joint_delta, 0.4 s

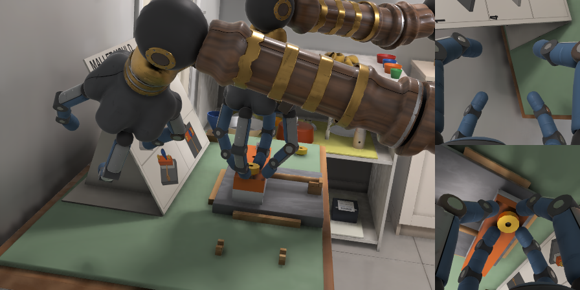R joints 17 30 -70 86 28 -96 55, 583 55 99, 1 1 -100, 100 -3 0, 40, tips 0 -30 179, 30 0 178, 0 30 179, -29 0 179. L joints 26 8 -6 96 42 -77 13, 731 285 191, 59 -47 -65, -76 -60 -25, 99, tips 0 59 179, 59 0 179, 0 -59 179, -59 0 179. Torso joints 577. Camera 249 994 470, 38 -87 -32, -90 -42 8

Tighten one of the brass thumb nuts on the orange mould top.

R533571392496592543069499t500500500i500500500m500499500r500500500 L500500500500500500500501t500500500i500500500m501500500r500500500
